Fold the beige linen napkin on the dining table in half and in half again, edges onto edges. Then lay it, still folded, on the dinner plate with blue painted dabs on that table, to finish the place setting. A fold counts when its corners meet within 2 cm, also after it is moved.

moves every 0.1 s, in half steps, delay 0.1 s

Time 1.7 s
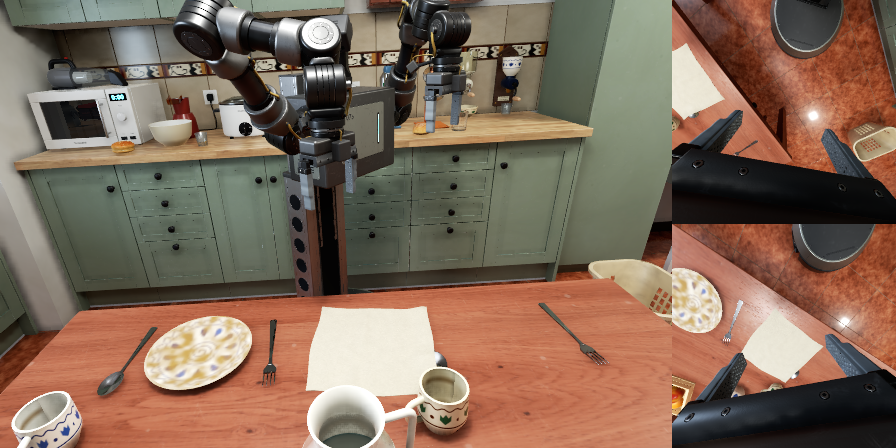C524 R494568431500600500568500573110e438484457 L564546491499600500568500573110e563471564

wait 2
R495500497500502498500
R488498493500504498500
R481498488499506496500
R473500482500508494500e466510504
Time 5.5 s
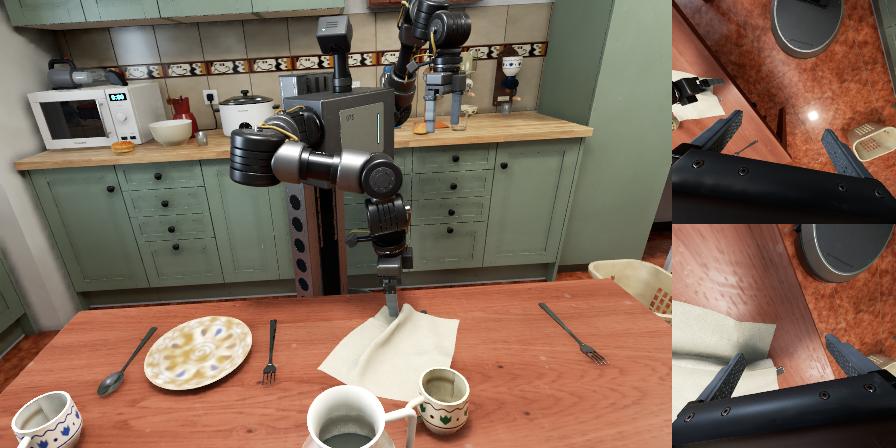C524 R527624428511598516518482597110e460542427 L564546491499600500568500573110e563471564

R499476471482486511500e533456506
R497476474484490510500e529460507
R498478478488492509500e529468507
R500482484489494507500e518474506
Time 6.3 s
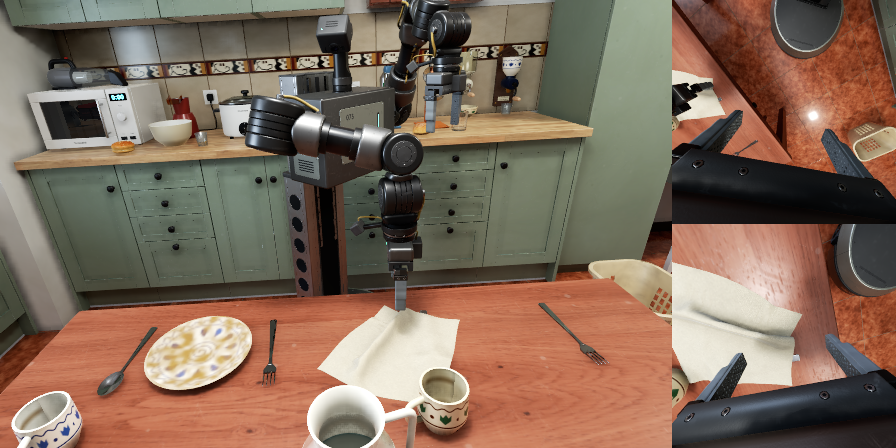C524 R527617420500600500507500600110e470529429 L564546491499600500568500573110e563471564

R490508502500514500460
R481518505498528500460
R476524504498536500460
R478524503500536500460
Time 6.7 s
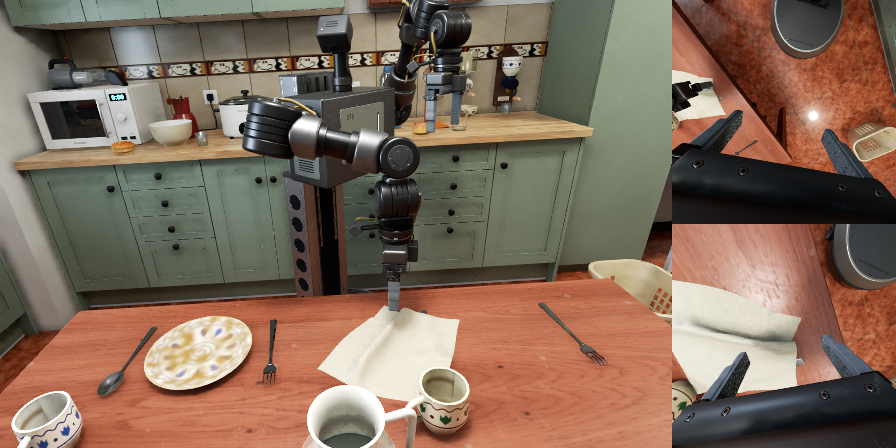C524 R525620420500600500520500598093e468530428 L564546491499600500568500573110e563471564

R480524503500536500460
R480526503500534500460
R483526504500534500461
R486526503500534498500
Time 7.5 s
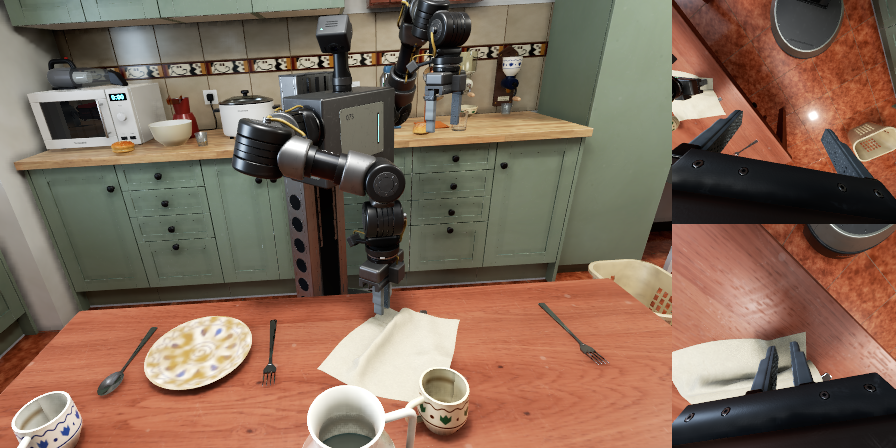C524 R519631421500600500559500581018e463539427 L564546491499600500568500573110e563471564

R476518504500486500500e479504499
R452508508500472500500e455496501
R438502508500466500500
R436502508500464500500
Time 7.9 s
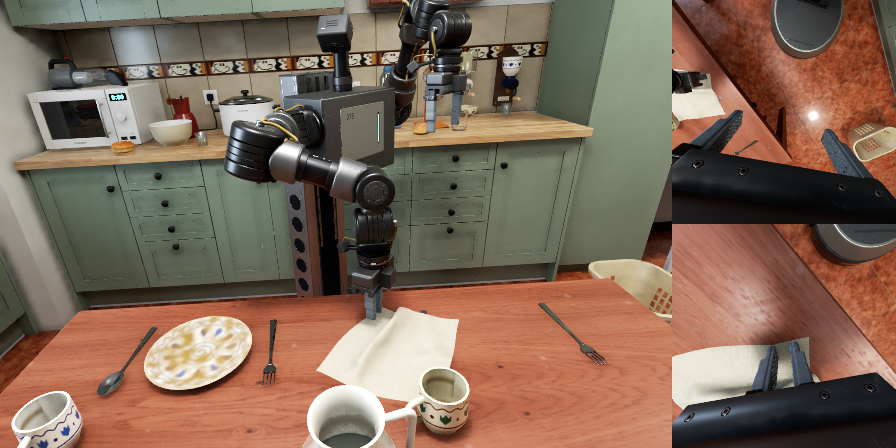C524 R513633422500600500549500587018e459540427 L564546491499600500568500573110e563471564

R438502508500464500500
R442496508500466502500
R462470505500478502500
R488444501500490500508
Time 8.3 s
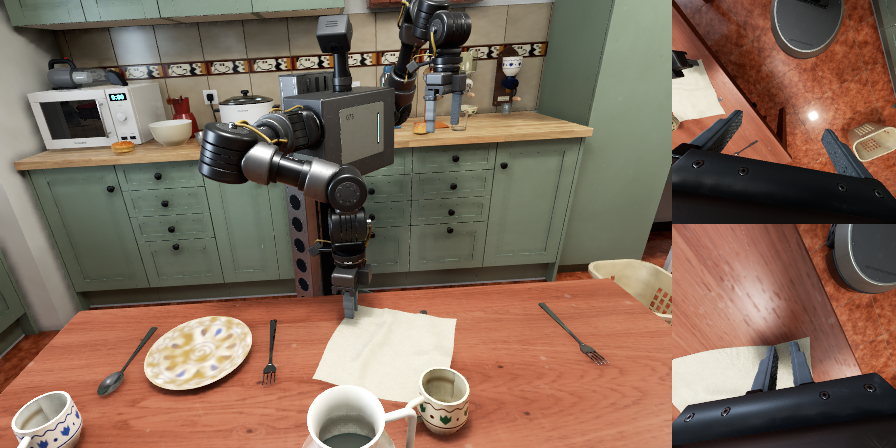C524 R500633424500600500527500596018e446540428 L564546491499600500568500573110e563471564

R512444499500498500500
R524462496
R539480490500502500500e538478496
R550490485500504500500e552482495
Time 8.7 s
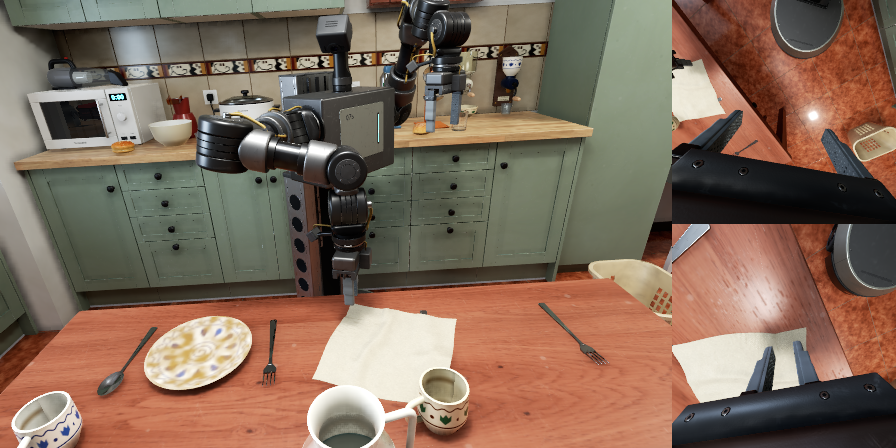C524 R502624423500600500525500597026e445536429 L564546491499600500568500573110e563471564

R557492481
R562492482
R569492480500502500500
R575494479
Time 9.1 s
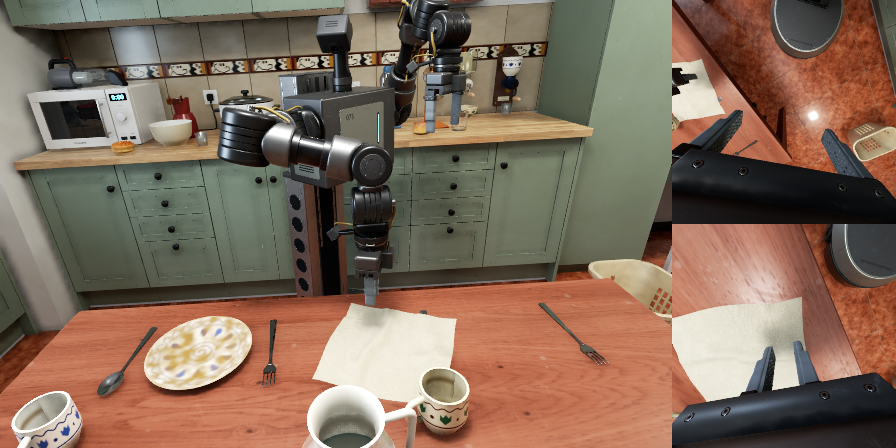C524 R513622420500600500526500596026e456533428 L564546491499600500568500573110e563471564

R579494478
R582494475498502500500
R588496473
R594496472e602498519
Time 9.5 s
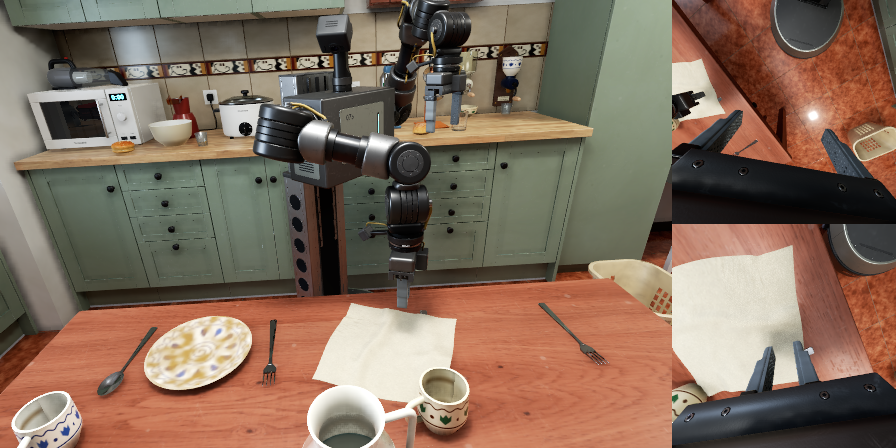C524 R531620414499600500528500596026e473533428 L564546491499600500568500573110e563471564

R600496472500502498500e610500528
R596496473e610504534
R563498482
R525498492
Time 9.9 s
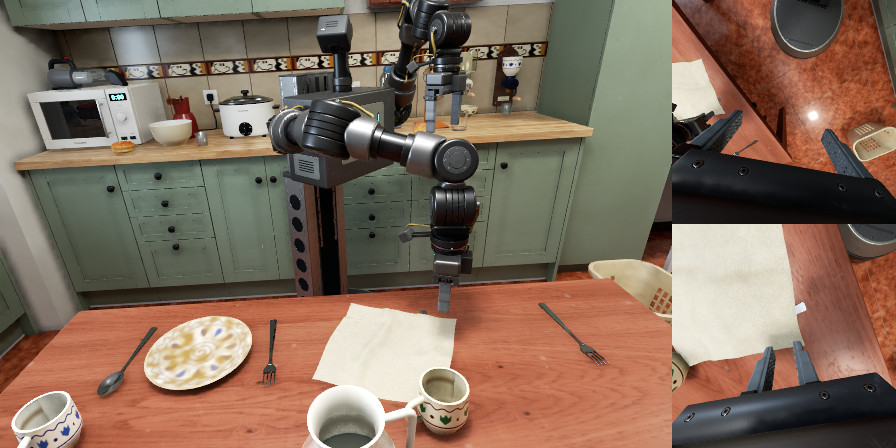C524 R551620409500600500529500596026e495533434 L564546491499600500568500573110e563471564

hold
hold
hold
R493524504500502500500
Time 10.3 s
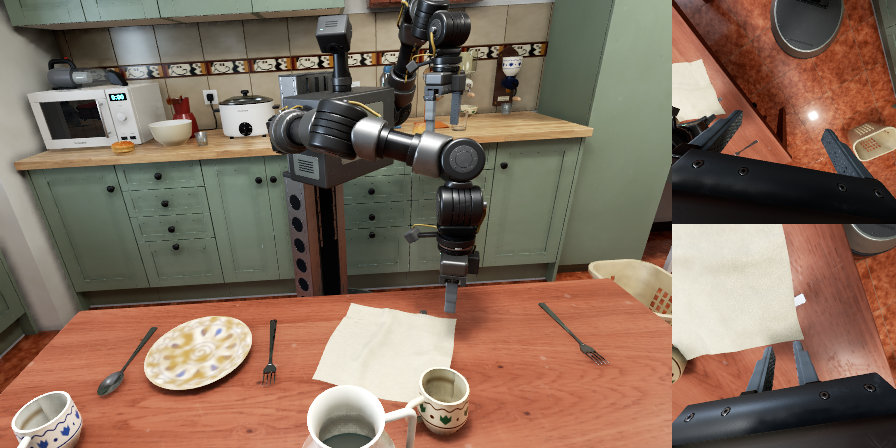C524 R552620408500600500529500596026e499533435 L564546491499600500568500573110e563471564

R487550507500504500500
R485558508
R491548506500502500500
R497536503
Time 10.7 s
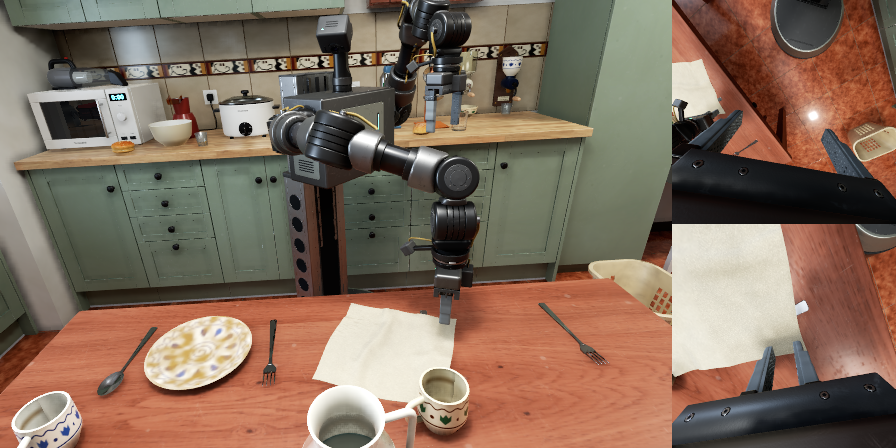C524 R550629410500600500531500595026e497538434 L564546491499600500568500573110e563471564

R500528506500498500500
R506514525500486500500
R512506547500474500500
R517502558500466500500
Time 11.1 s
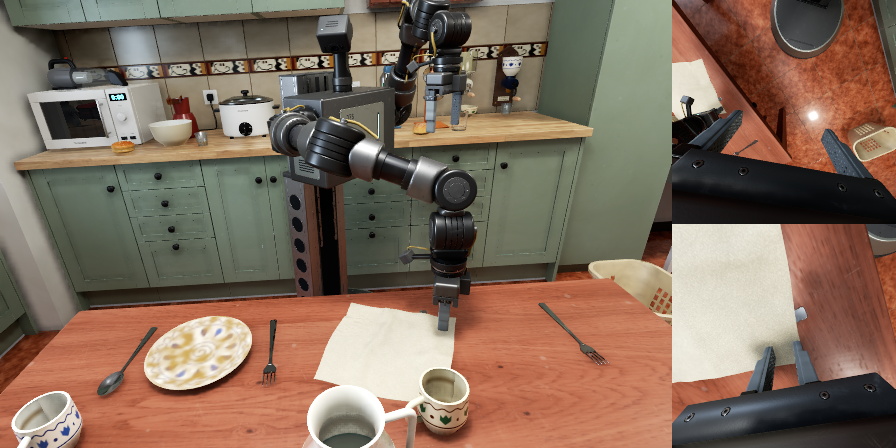C524 R550633413500600500525500597026e497542433 L564546491499600500568500573110e563471564

R518502562500464500500
R518502563500464500500e510484506
R518502562500464500500e517486508
R516502562500464500500
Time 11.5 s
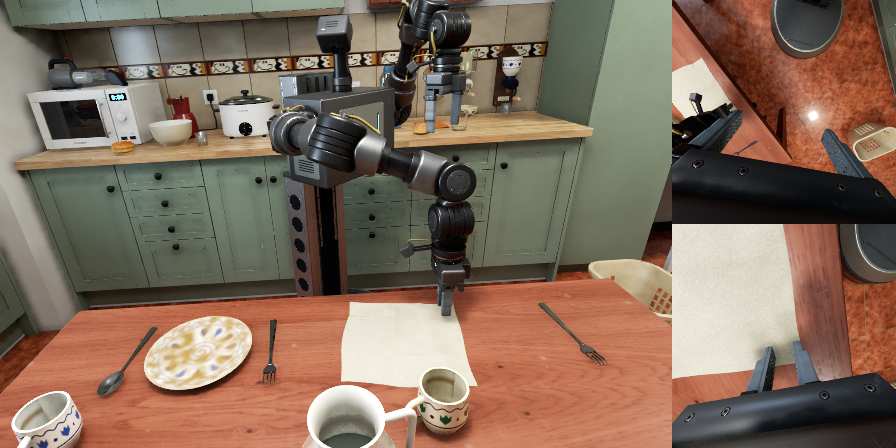C524 R554633425500600499501501600026e498540434 L564546491499600500568500573110e563471564

R517496558500468500510 L499506496500496502460
R509472537500480500500 L495534472499478511460
R503444514 L491566447497460521460
R490444501502506500500 L487584433499450527460
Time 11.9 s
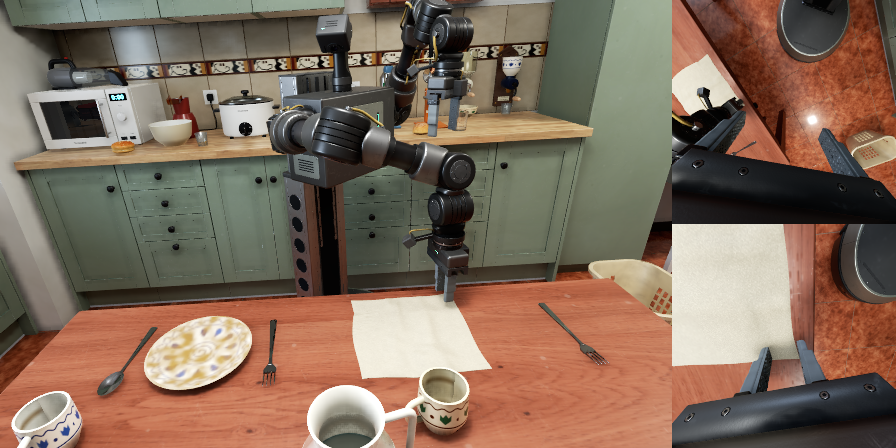C524 R556630435500600499482501598036e500537435 L563550487495600499560504580095e565473562

R475460498502514501500 L487586431499446527460
R457474494500520502500 L485584432497444528463
R447482495500524500500 L483582432497446528500
R434486494500526500500 L485584434497446528500
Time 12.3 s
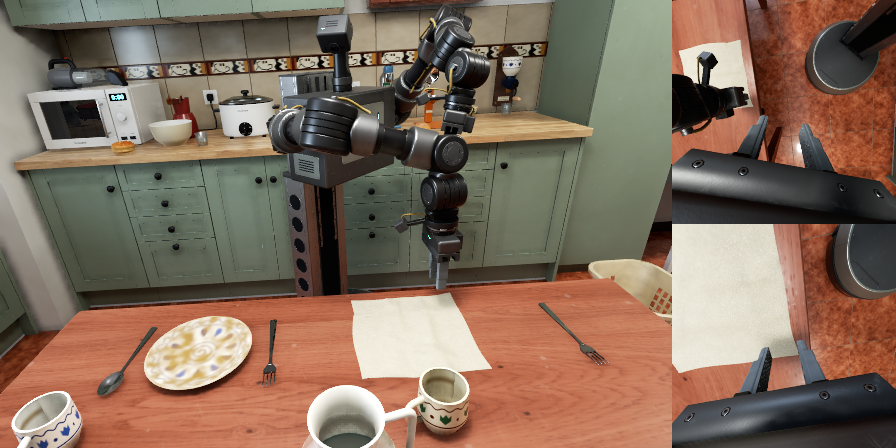C524 R550622434500600500492500600036e495531434 L561568473477597493524513596037e579488549

R428488492500528500500e430480485 L485586432497446528500
R419488492500528500500e427472490 L485584432495446528500
R414488493500526500500e417478490 L485582432495446528500
R405490491500526502500 L487584431497444528500
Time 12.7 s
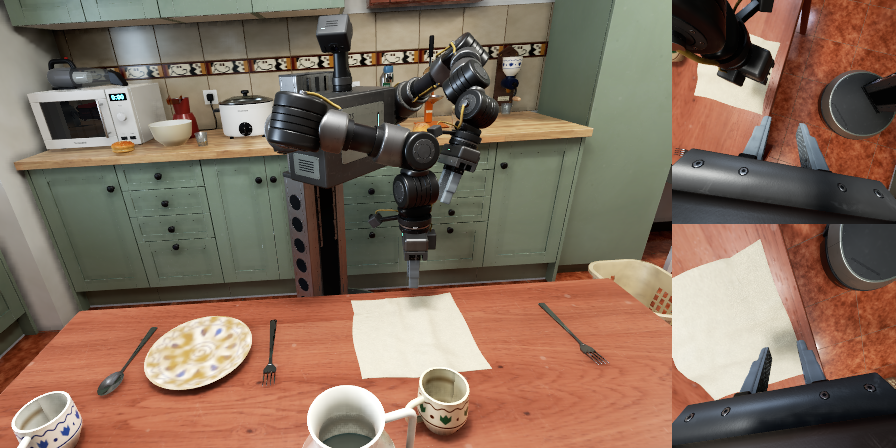C524 R535619432500600499512501599036e480528430 L558585459463591480484515598036e589507541

R400492488502526501500 L486584429497446528500
R394494488502526500500 L484584430497446528500
R399494491500526500500 L484584430497444528500
R435496496 L485582432495444528500
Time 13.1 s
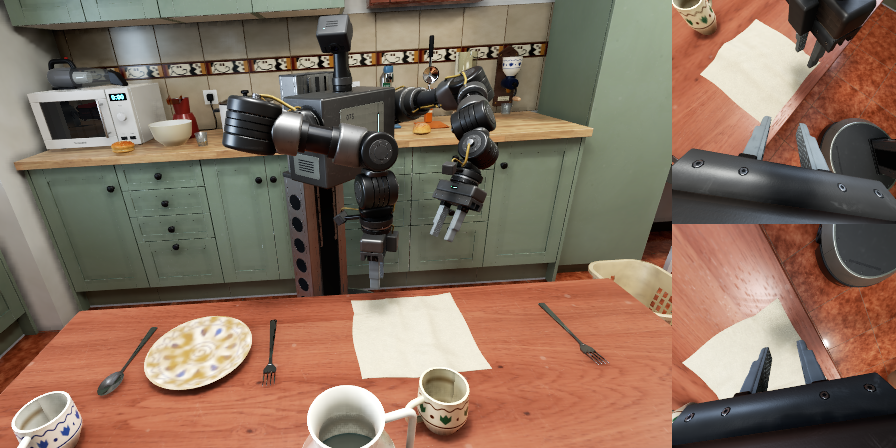C524 R514618430501600500530500595036e459528429 L555603445457583464446508584036e594528535

R475496500500506502500 L488578435494448526500
L494552458496466517500
R502500500
hold
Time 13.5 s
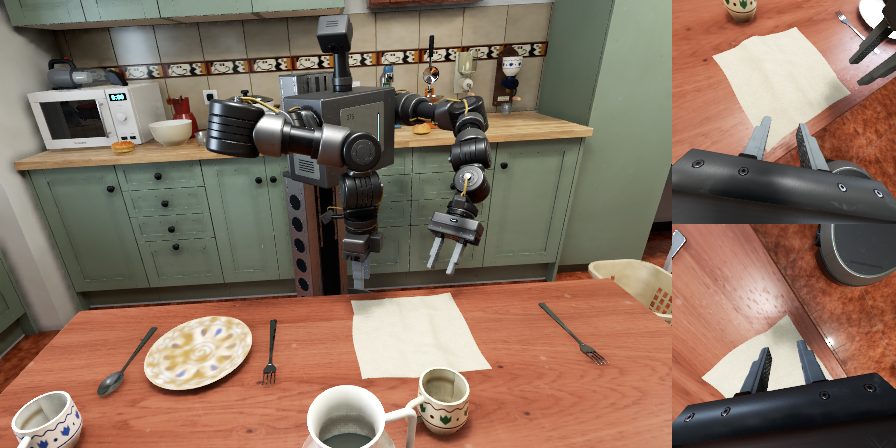C524 R509617430500600500535500594036e451529429 L553616435458575450423499564036e592547531

hold
hold
L502500500
L502500500
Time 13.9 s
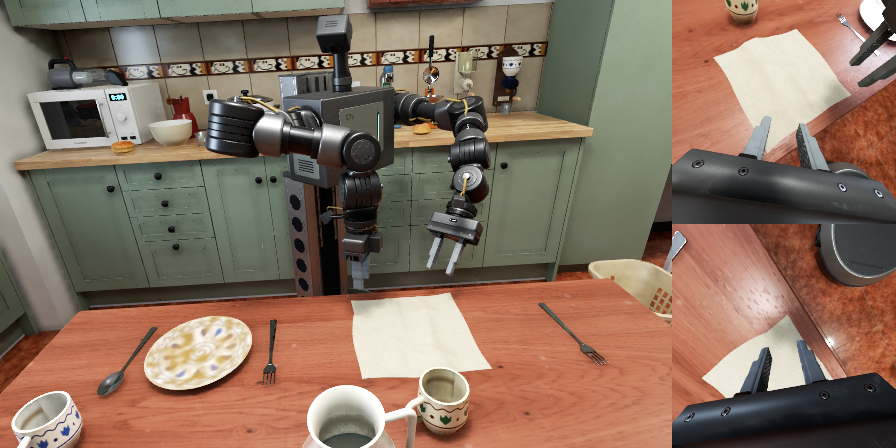C524 R508617430500600500535500594036e451529429 L553616435458575449423500564036e592547531

L502500500
hold
hold
hold
R500526498500502500500 L503524495497502503500
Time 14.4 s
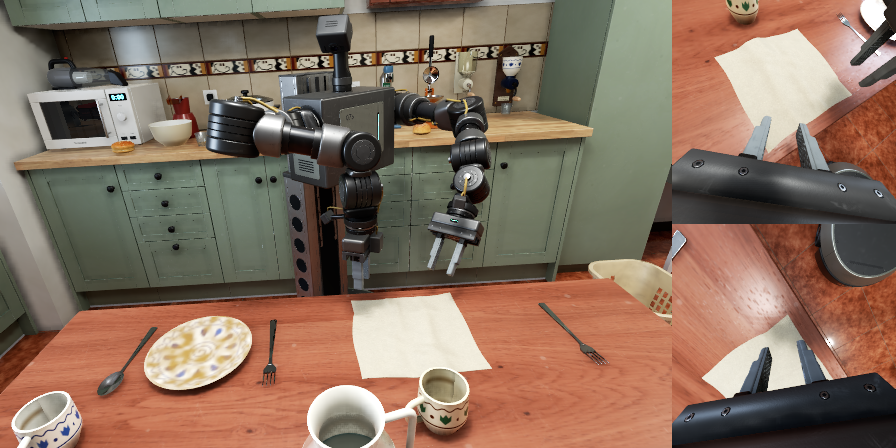C524 R508617430500600500535500594036e451529429 L553616435458575449423500564036e592547531

R498552499500504500500 L508550490495504505500
R498562499500506500500e507524494 L509562487493506506500
R500556498500506498500 L508556490493506506500
R500544498 L503544495493504504500
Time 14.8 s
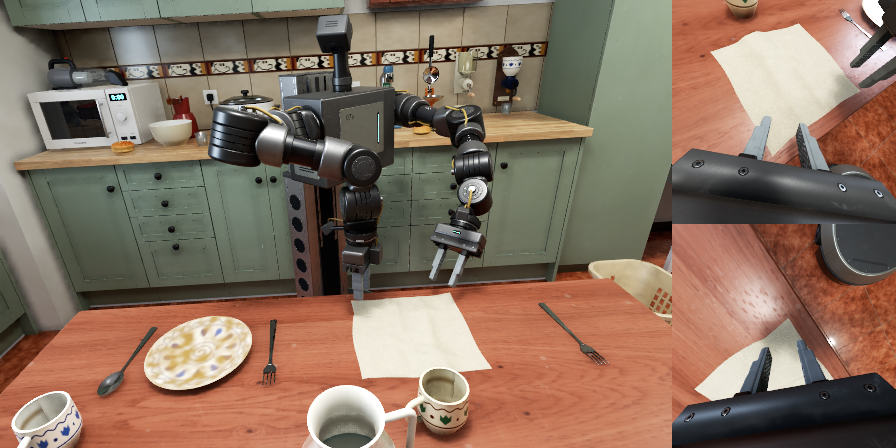C524 R508626429500600500537500593036e452533428 L554624433455573448425500566036e591554531

R500534500500502500500 L502534500497502503500
R500526500 L502526500
R500520502500500500493 L500520500500500500493
R500512500 L500512498
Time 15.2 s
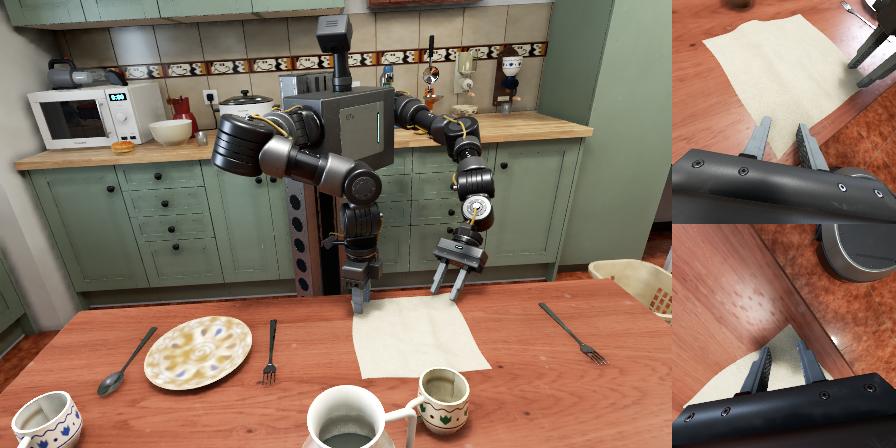C524 R508633429500600500539500592036e454537427 L555631432452570447426500567036e589562530

R501512498500500500490 L500508498500500500490
R502512493500500500490 L499508494500500500490
R503512489500500500490 L498508490502500500490
R501512489500500502492 L498508490502500500490
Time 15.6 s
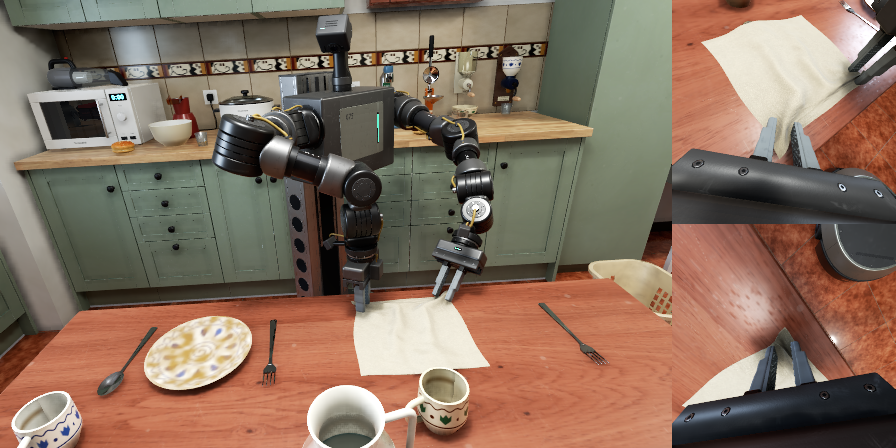C524 R509633429500600500539500592020e454537427 L554632432451569447426500568021e588563530

R503512489500500502492 L496508491502500500492
R503512487500500500494 L495508489501498498494
R503512487 L495508489
R501512489500500500495
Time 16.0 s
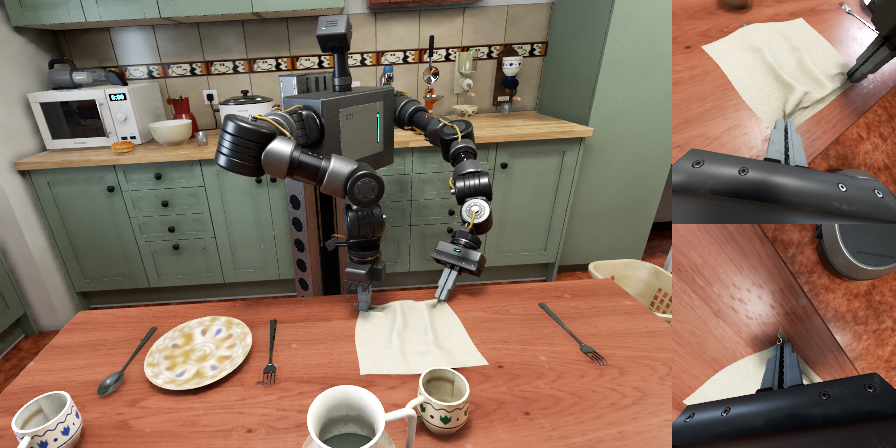C524 R510633427500600500539500592003e455537427 L553632431451569447426500568002e585563529

hold
hold
hold
R499488494 L500484494
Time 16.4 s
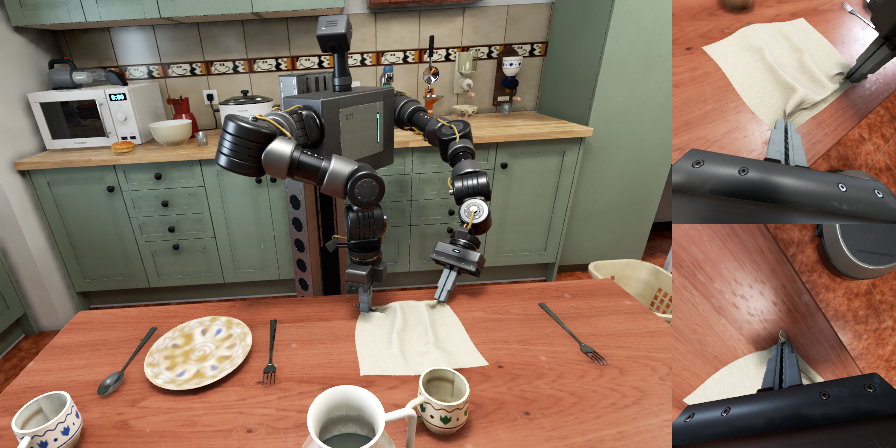C524 R510633427500600500539500592002e456538427 L553632430452570447426501567002e584563529

R499464490 L500460492
R506442490500492500500 L503438497503492497500
R515432492499484502500 L511432510509484494500
R526430489498476500500e520454507 L519432518512476491500
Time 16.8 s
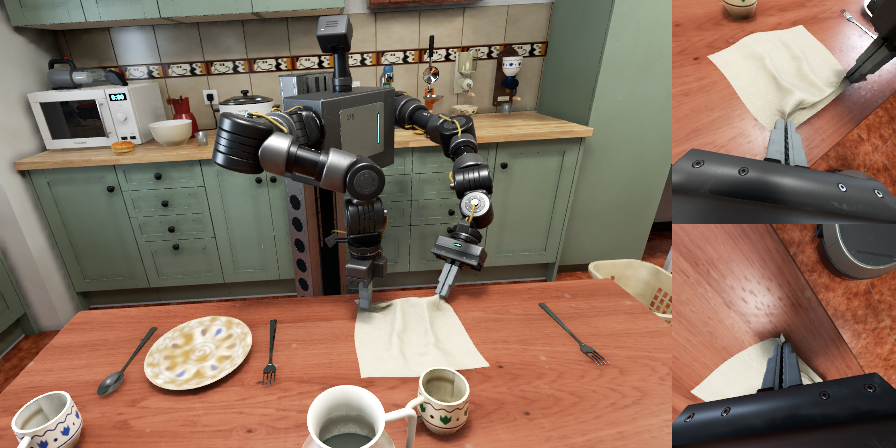C524 R510628425501600500537500593002e454534428 L553626429454571447425500566002e586558529

R535432483500472500500 L524436523514470490500
R540434479500468500500 L527438526515468488500
R542434479500468502500 L528436528517468487500
R543434481500468500500e542456512 L523436527516468492500
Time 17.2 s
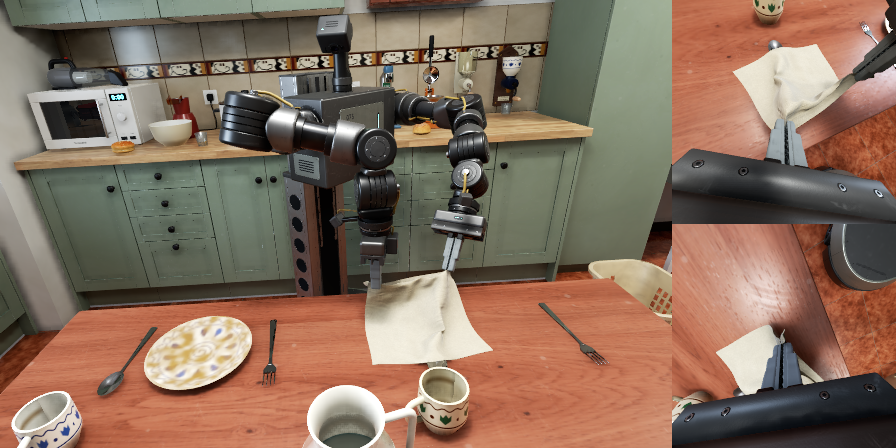C524 R517613422500600500519500598002e459526429 L557612433469579446413500550002e591543531

R543438481500466500500e544444518 L521438526516468496500
R542440479500464500500e547446521 L516444523516468504500
R542444477498464500500e546458519 L511446520513468511500
R542446477498464500500e546466519 L507448519512468515500
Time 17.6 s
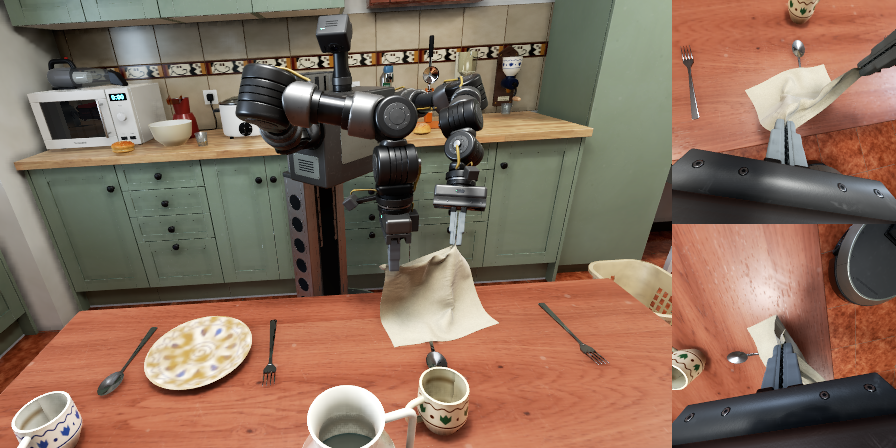C524 R525600417500600500495500600002e468515433 L562599438483585450404498529002e590531532

R542446477500462500500e549466521 L506446517510466516500
R544446477500460500500 L504446517510466516500
R542446477498462500500 L502446518510468516500
R542448479498462500500 L501448518511468518500
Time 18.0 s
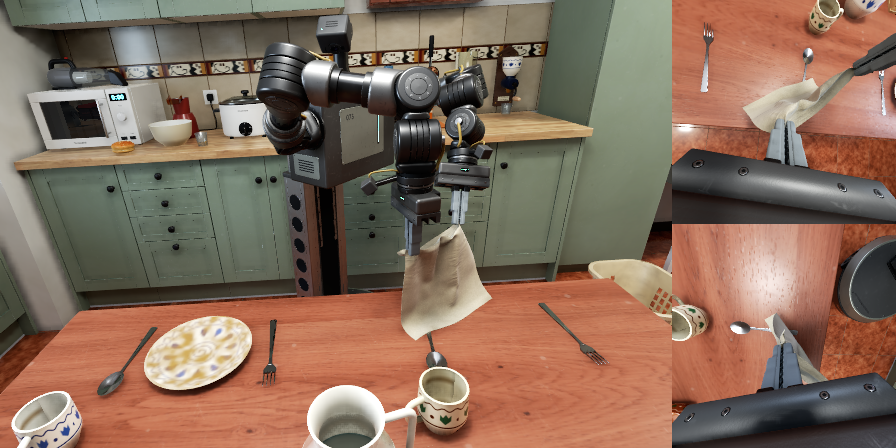C524 R533591413500600500472500596002e478508437 L563590441485587453401487508002e590525534

R540452479500464500500 L500452516510470516500
R528470487500476500500 L501470510507480511500
hold
R500500498
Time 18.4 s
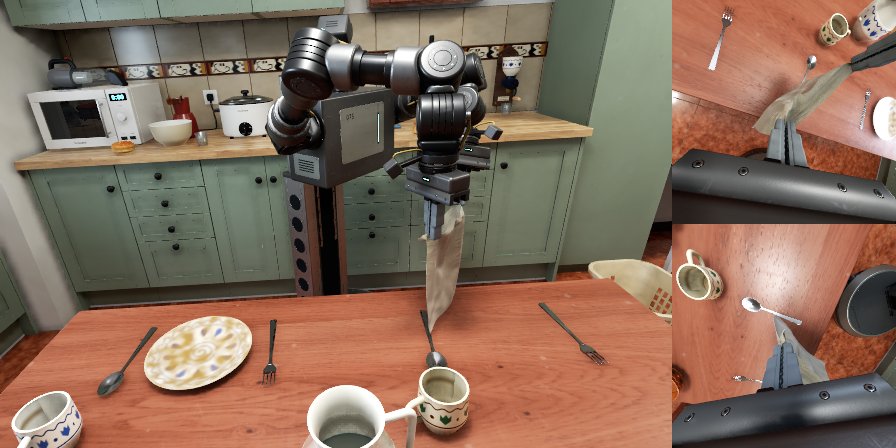C524 R542580409500600500447500585002e489504442 L563579445485589456404476484002e589520535

hold
hold
hold
hold
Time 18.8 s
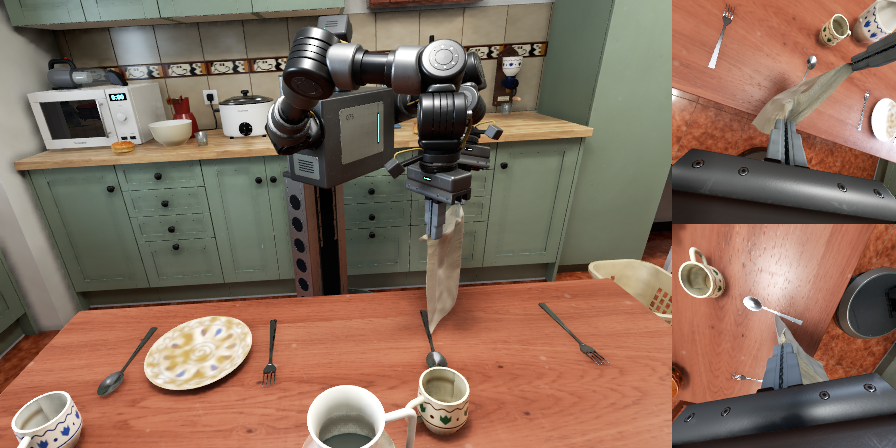C524 R542580408500600500447500585002e489504442 L563579445485589456404476484002e589520535

L500498502
hold
hold
hold
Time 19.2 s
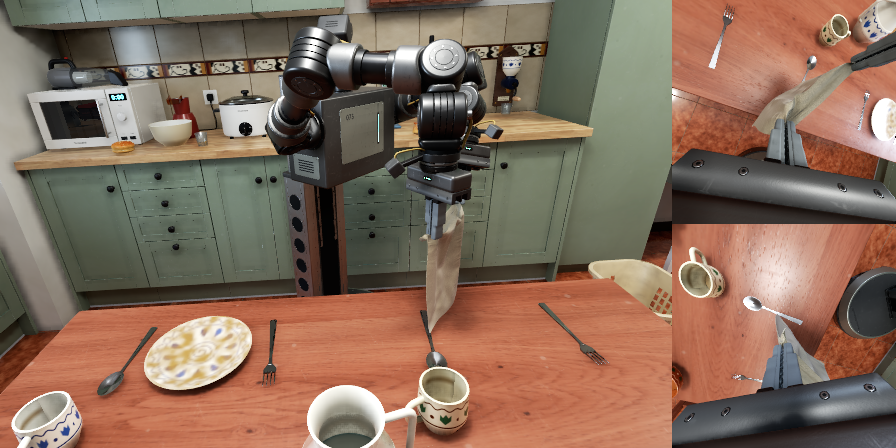C524 R542580408500600500447500585002e489504442 L563579445485589456404476484002e589520535

hold
hold
hold
hold
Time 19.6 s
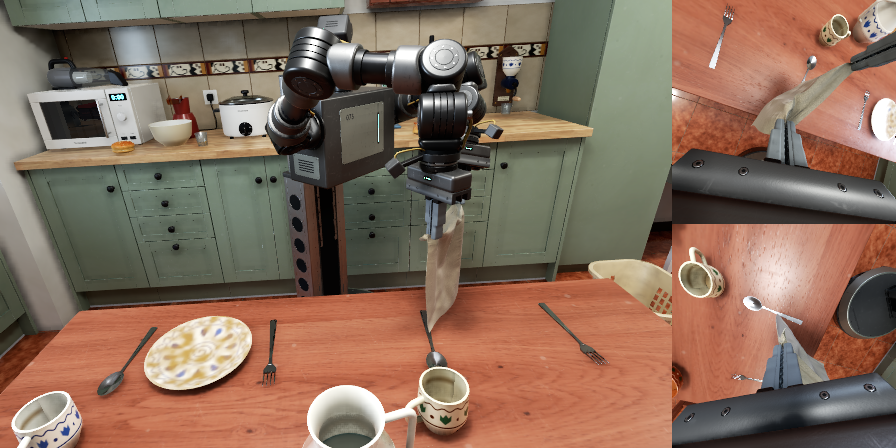C524 R542580408500600500447500585002e489504442 L563579445485589456404476484002e589520535

hold
hold
hold
hold
